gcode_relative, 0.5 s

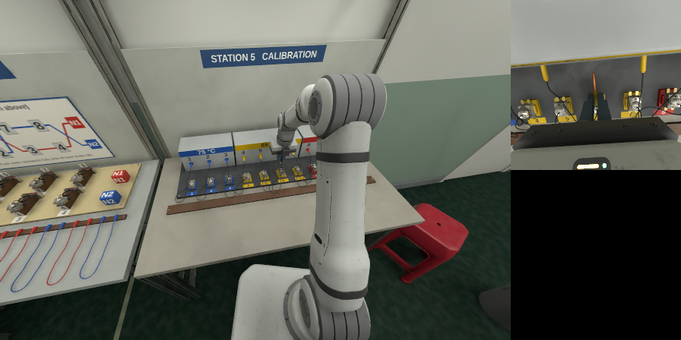R 613 91 72, 8 3 -100, 27 -96 -1, 6. Base. Head 5 46. Camera 4 157 637, 69 6 -72, 9 -100 0

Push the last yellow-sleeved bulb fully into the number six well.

G91 G1 X8.4 Y2.5 Z-1.5 A0.0 B0.0 C0.0 S0.0
